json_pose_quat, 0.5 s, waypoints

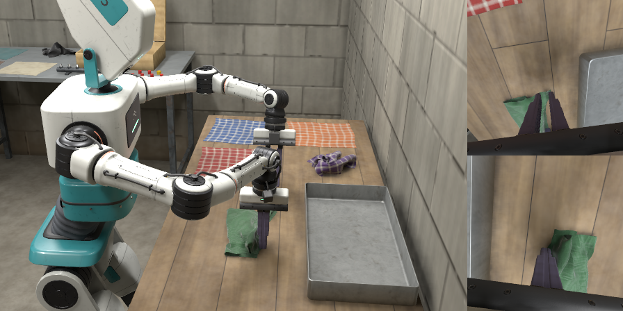R 503 -117 14, 0 0 -100, -100 9 0, 0. L 542 114 87, -3 -31 -95, 100 -9 0, 16. Base. Camera 432 -1441 876, -1 91 -41, 100 1 0
{"right": {"position": [0.503, -0.117, 0.014], "rotation": [0.000, 0.673, -0.740, -0.001], "gripper": 0.000}, "left": {"position": [0.542, 0.114, 0.087], "rotation": [0.106, 0.730, 0.665, -0.114], "gripper": 0.016}, "base": [0.000, 0.000, 0.000]}

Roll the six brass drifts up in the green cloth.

{"right": {"position": [0.508, -0.119, 0.012], "rotation": [-0.001, 0.673, -0.740, -0.001]}, "left": {"position": [0.542, 0.115, 0.087]}}
